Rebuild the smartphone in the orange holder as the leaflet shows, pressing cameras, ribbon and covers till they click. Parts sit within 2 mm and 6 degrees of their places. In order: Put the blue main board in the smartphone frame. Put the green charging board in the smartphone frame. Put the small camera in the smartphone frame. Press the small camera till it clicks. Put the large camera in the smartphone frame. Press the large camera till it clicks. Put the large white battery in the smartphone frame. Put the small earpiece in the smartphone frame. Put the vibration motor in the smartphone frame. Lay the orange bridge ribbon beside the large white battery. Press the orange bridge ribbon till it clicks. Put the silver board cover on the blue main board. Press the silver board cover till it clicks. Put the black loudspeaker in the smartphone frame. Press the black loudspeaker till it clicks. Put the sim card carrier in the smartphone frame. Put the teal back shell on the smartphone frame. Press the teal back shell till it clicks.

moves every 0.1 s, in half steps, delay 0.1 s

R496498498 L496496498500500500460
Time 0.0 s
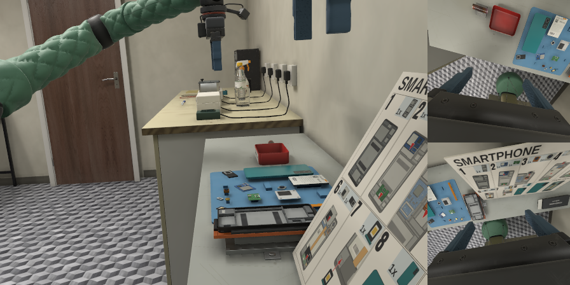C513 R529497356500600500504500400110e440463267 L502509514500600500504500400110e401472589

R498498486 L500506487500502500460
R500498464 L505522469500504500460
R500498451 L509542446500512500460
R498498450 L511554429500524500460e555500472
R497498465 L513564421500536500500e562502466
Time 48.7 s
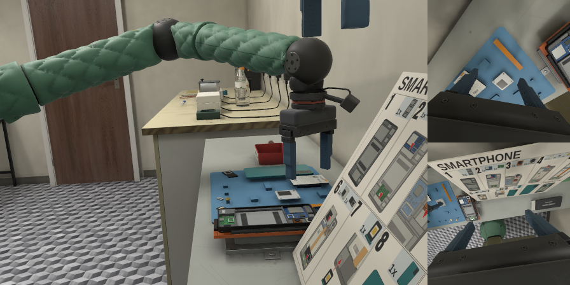C513 R529497346500600500504500400110e436466262 L545560435500600500410500456087e465486533

L513500567500558500500e492526529
L511502566500548500500e493528528
L511502562500538500500e495528522
L510506556500524500500e495522520
L509510549500514500500e498522513
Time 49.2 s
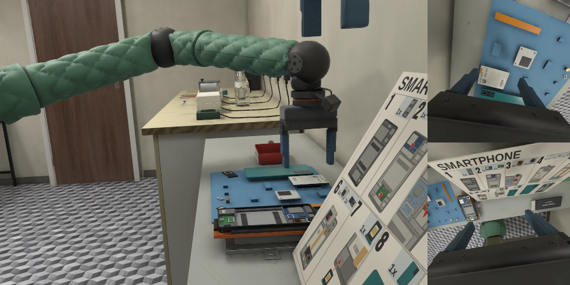C513 R529497346500600500504500400110e436466262 L549562452499600500400499496087e461490543

L506514537e501520507
L502514519
L499508506
hold
hold
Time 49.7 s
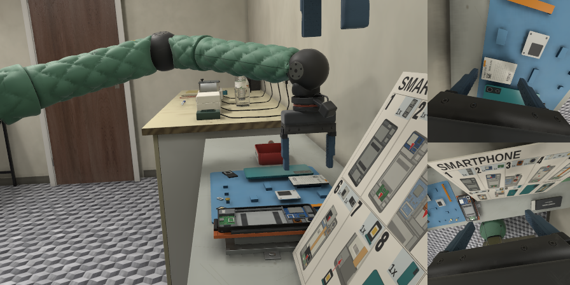C513 R529497346500600500504500400110e436466262 L550565457499600500400499498087e460492545

L498496504
L498500504
L499514502499500497500
L497530501
L497532501
L497526501
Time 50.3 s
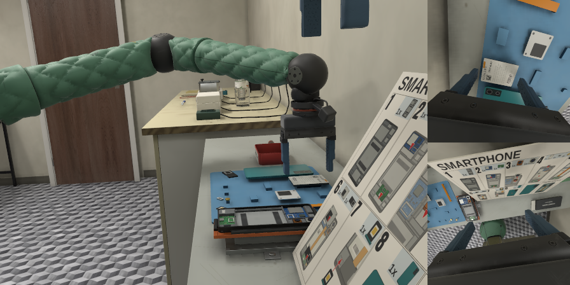C513 R529497346500600500504500400110e436466262 L550570457500600500400500498087e460495546

L497514501
hold
hold
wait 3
L497498501
hold
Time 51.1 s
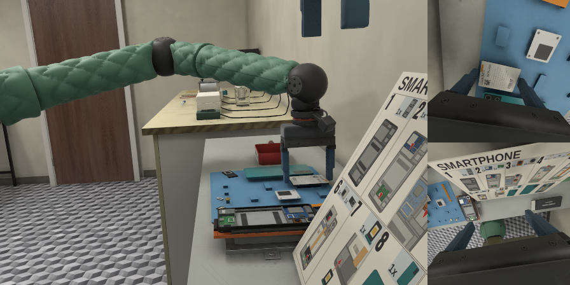C513 R529497346500600500504500400110e436466262 L550573457500600500400500498087e460496546

hold
L497496501501500498497
hold
L499498502500500500500
L499498502500500500497
hold
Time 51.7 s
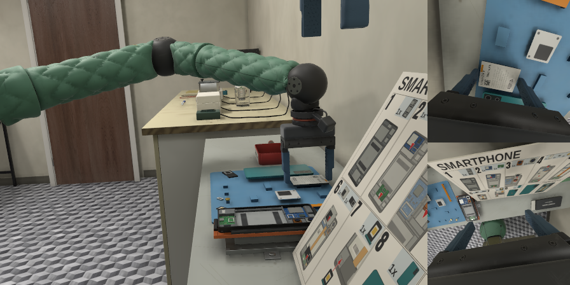C513 R529497346500600500504500400110e436466262 L550573457501600500400501498081e461496546

L497496501500500500497
hold
L497496501500500500497
hold
L498498504500500500497
L497494501e509504487
L496476498500500500497e507494486
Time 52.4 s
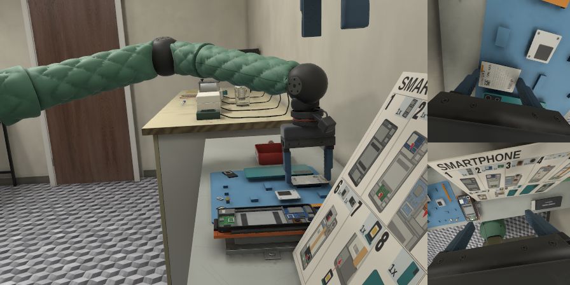C513 R529497346500600500504500400110e436466262 L550572457501600500400501498078e461496545

L491456491e505486487
L479448467e509484478
L464452439e517486466
L454464418e521486459
L449478414e523488455
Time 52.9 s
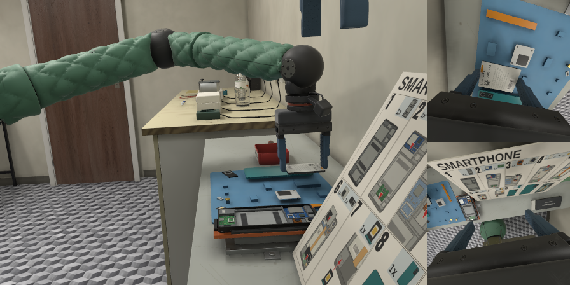C513 R529497346500600500504500400110e436466262 L543562444501600501400501498078e462489541

L449488414e527498451
L449492411497502501500e528500449
L449496411e527500446
L448498413500502500500e527498442
L448498413500502500500e528502440
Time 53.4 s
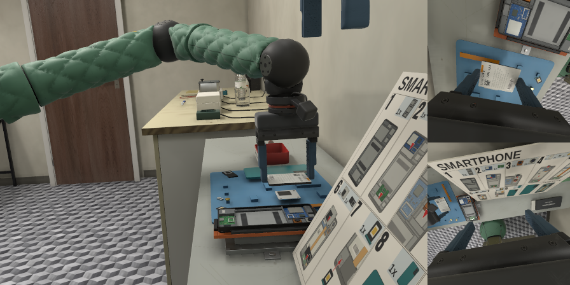C513 R529497346500600500504500400110e436466262 L529561420501600500400501499078e467485529

L451498415e527506442
L455500421499502502500e525506441
L458500432e523504442
L465502444
L472504457
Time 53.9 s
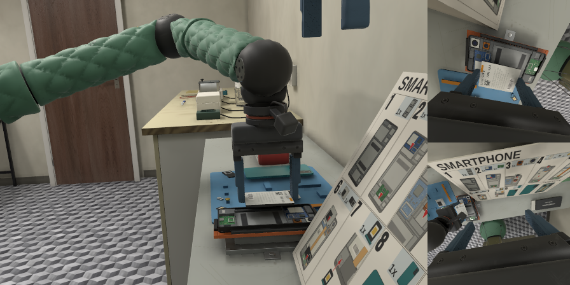C513 R529497346500600500504500400110e437466262 L518561400500600500400500500078e471483516

L481508470
L488510485
L494506495
hold
hold
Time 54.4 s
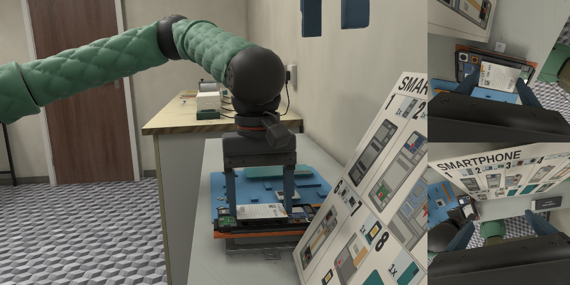C513 R529497346500600500504500400110e437466262 L516564395500600500400500500078e473485512

hold
L497500501
L497504501
L499504502498502499500
hold
L496498503500500500500
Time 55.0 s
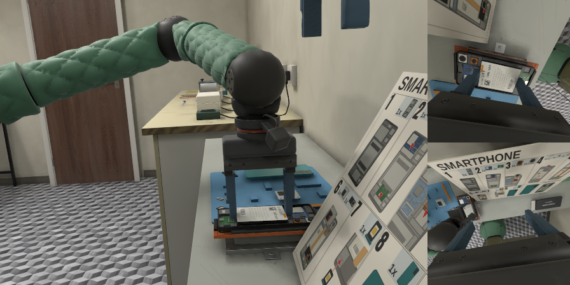C513 R529497346500600500504500400110e437466262 L516565395500600499400500501078e473486513

hold
L497496501500500500507
hold
hold
hold
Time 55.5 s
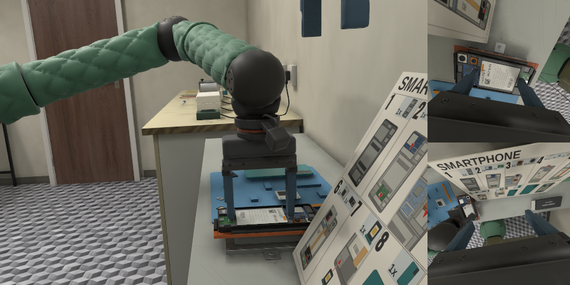C513 R529497346500600500504500400110e437466262 L516565395500600500400500501085e473485512

hold
hold
L493486519500498500460e497496505
L485474537500494500460
L477472558500482500460
L474484570500472500460
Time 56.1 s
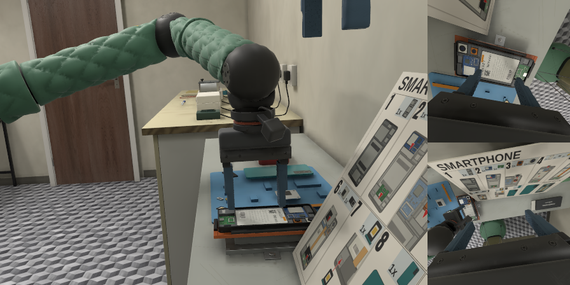C513 R529497346500600500504500400110e437466262 L513561402500600500400500494051e470482519

L473492571500468500465e476496555
L476494566500464500500e476496553
L477496558500462500500e477498545
L477500558500462500500e478502543
L477498558500464500500e477498542
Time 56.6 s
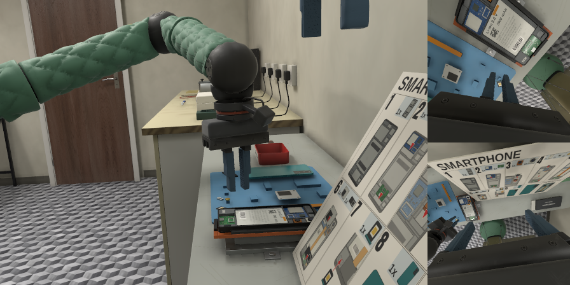C513 R529497346500600500504500400110e436466262 L507561419501600500408500462016e462479535

L476498562500464500500
L474502565499464502500
L474506570499468502500
L476512564502478501500e473510545
L478518552502488501500e481510533
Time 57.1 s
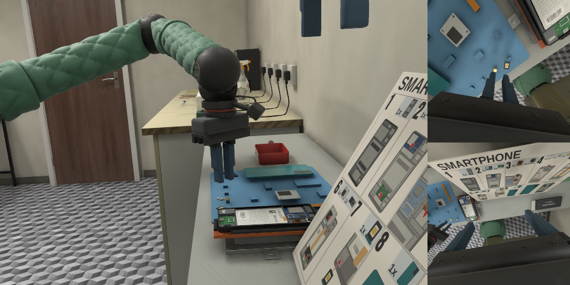C513 R529497346500600500504500400110e436466262 L501563436500600500423500436016e452479550

L486520531500494500500
L493522514
L497514505
hold
hold
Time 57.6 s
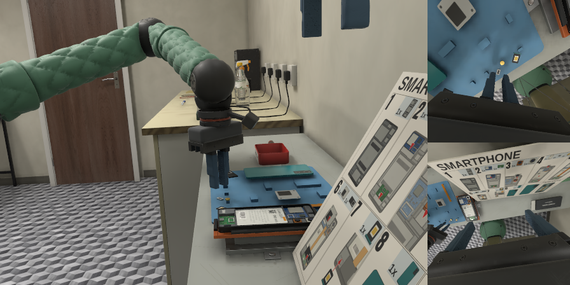C513 R529497346500600500504500400110e437466262 L499567441500600500425500434016e450481554

hold
L498516504
L498532504
L499536502
L499526502
L497512501e510508489
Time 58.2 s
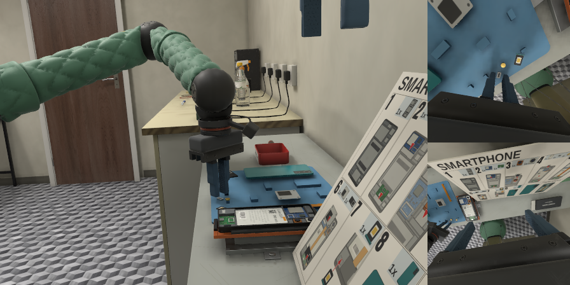C513 R529497346500600500504500400110e437466262 L499573441500600500425500434016e452485553

hold
hold
hold
L498498504500500500497
hold
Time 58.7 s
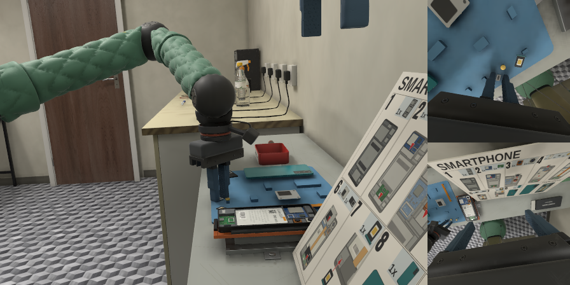C513 R529497346500600500504500400110e436466262 L499575441500600500425500434016e452484553

L499498502
L499496502500500500497
hold
L497498501500500500497
L497498501
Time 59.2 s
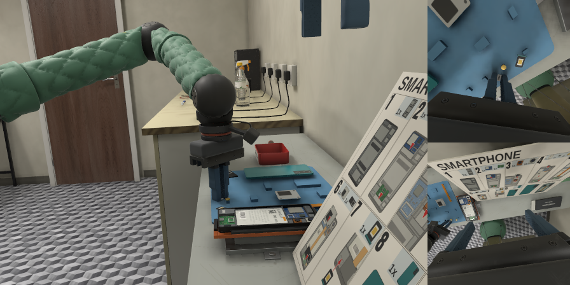C513 R529497346500600500504500400110e436466262 L499574441500600500425500434007e452484553

hold
L499494502
L501474498
L506452492
L522442471500504500500
L541444449500508500500e534482441
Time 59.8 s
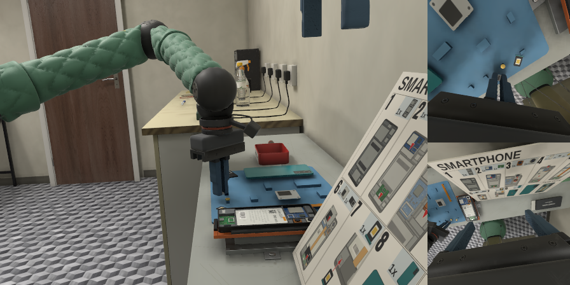C513 R529497346500600500504500400110e436466262 L501568439500600500424500435007e453481551

L550462436500518500500e545492429
L554474433500528500500e549504426
L550488438500536500500e547514430
L543494446498536499500
L541494451499538497500
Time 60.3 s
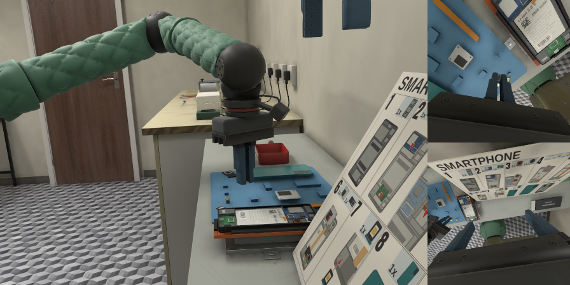C513 R529497346500600500504500400110e437466262 L514561422499600500411499454007e463480533

L540494453499538497500
L540498448500538500500
L543500446500538500500e538526430
L547502443498534499500e535522426
L549502439499530497500
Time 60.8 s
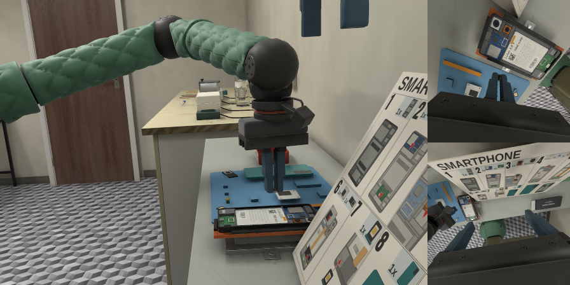C513 R529497346500600500504500400110e436466262 L526561408499600500401499487007e471484518

L543502446499520497500
L535504457500510500500
L523510471500504500500
L513512484
L504504496
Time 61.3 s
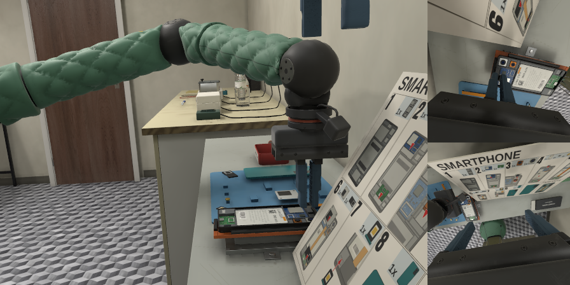C513 R529497346500600500504500400110e437466262 L536563396499600500400499501007e476489505

hold
hold
L497500501499500497500
L497504501
hold
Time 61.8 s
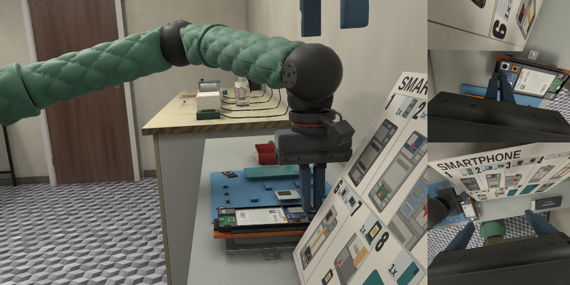C513 R529497346500600500504500400110e436466262 L537564395500600500400500501007e476489505

hold
hold
L497498501500502500507
hold
hold
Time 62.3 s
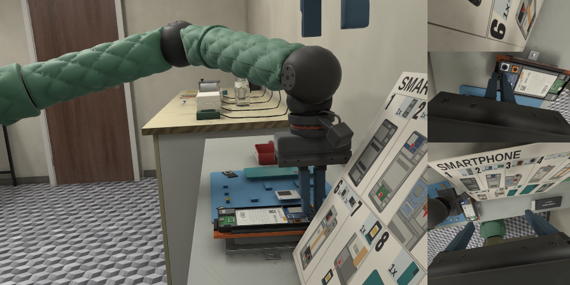C513 R529497346500600500504500400110e436466262 L537565395500600500400500501014e476489505

hold
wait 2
L487484513498500499504e498496504
L474474529
L458474553500498500500
L442482569
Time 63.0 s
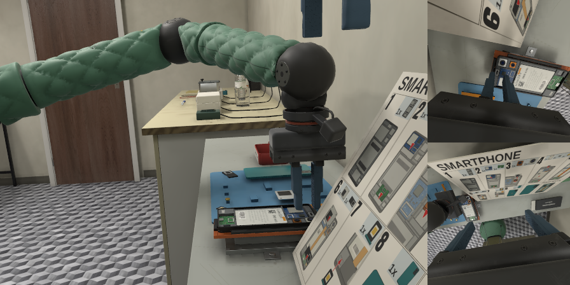C513 R529497346500600500504500400110e437466262 L533562399501600499400501501018e473486513

L434490581500498500500e471498579
L431494584499498502500e466496581
L431496579499498502500e466500577
L434500577e465506574
L440502570500498500500e467508566
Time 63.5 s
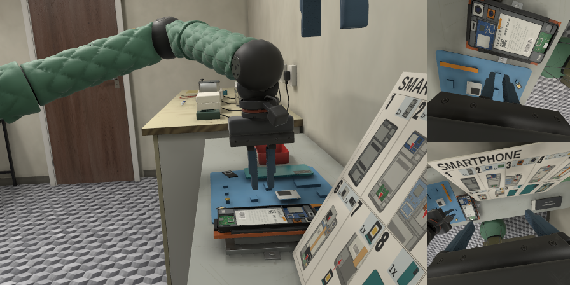C513 R529497346500600500504500400110e436466262 L516560420501600499400501499018e462483536

L444504566e468510558
L455506553
L465512543501500503500
L478516527
L488516514
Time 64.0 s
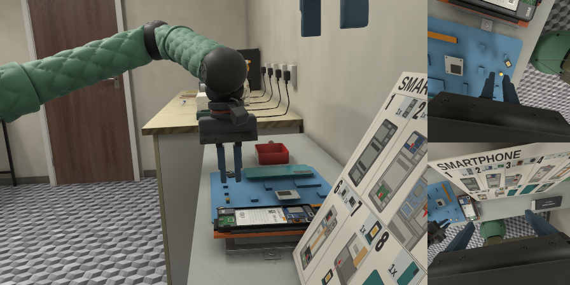C513 R529497346500600500504500400110e436466262 L504563434500600499400500499018e455485549

L495510506
hold
hold
hold
L497514501
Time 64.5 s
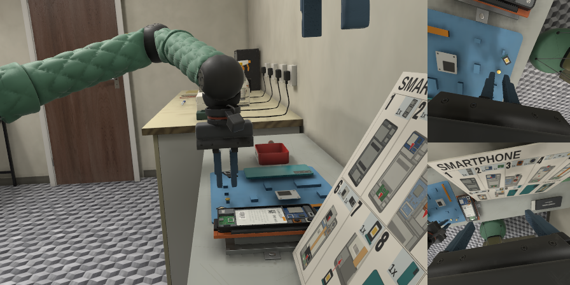C513 R529497346500600500504500400110e436466262 L503565435500600500400500499018e455486550

L497530501
L497534501500498500500e512516490
L499526502e511516492
L497514501e509516496
L496502503e507510495
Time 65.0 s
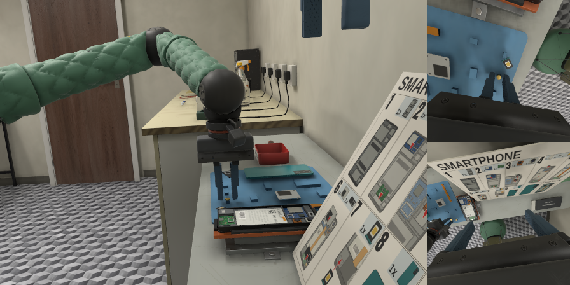C513 R529497346500600500504500400110e436466262 L503573435500600500400500498018e456489549

hold
hold
L499498502500500500497
hold
hold
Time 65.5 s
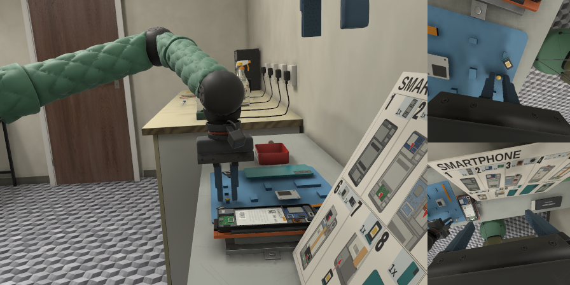C513 R529497346500600500504500400110e436466262 L503573435500600500400500498016e456489549

L497496501501500498497
L497496501501500498497
L497496501500500500497
L499498502500500500497
hold
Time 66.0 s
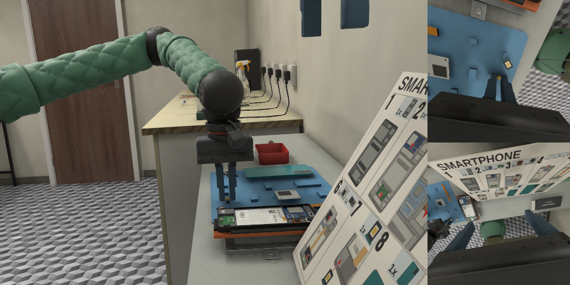C513 R529497346500600500504500400110e436466262 L503573435500600500400500498009e456488549

L497498501498500499497
hold
L497494501
L498476499
L497456492
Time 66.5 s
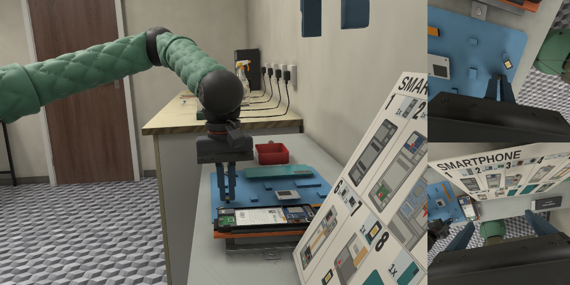C513 R529497346500600500504500400110e436466262 L503571435500600500400500498008e456488549

L496446464
L496450433e532476438
L496462411502502501500e543480419
L498478402e548490410
L496492402500504500500e548502410
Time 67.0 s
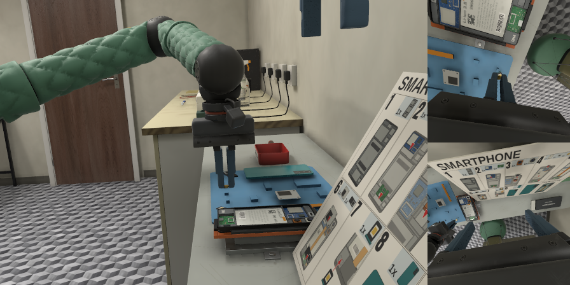C513 R529497346500600500504500400110e436466262 L503560416500600501400500499008e463481534

L495498403498504499500e543506410
L494500410e538508416
L495500421e533510422
L497502436498502499500e527512433
L498506447
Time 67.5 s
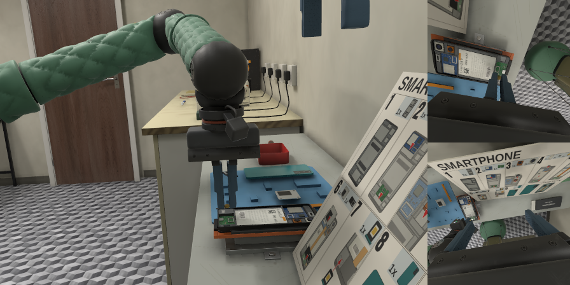C513 R529497346500600500504500400110e437466262 L502561393500600500400500501008e471481514

L497510465
L497512483
L497506496
hold
hold
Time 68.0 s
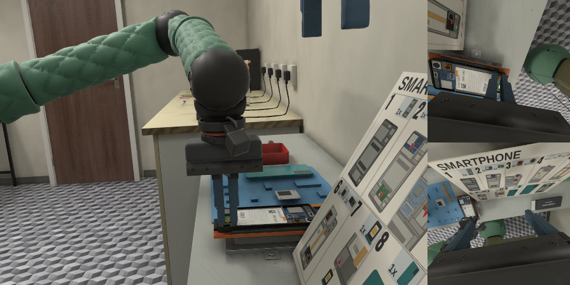C513 R529497346500600500504500400110e437466262 L502564388500600500400500501008e473482509

L497498501
hold
L497500501
L497502501502498501500
hold
L497498501500500500500
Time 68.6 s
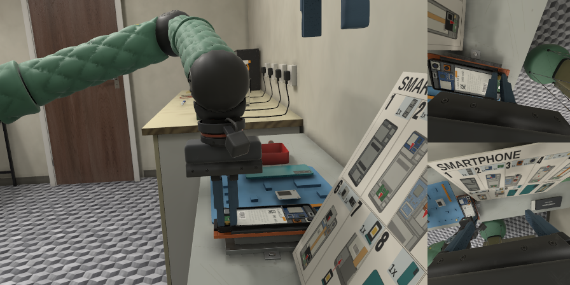C513 R529497346500600500504500400110e437466262 L502564388500600500400500500008e473482508

hold
hold
L497498501500500500508
hold
hold
hold
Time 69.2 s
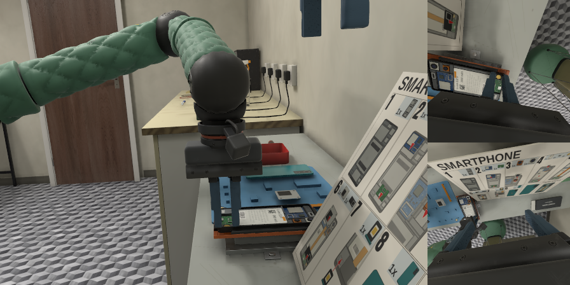C513 R529497346500600500504500400110e437466262 L502565388500600500400500501016e473483508

hold
hold
L510486512500496500504
L524476523500492500500
L536478531500482500500e496498512
L541486534500470500500
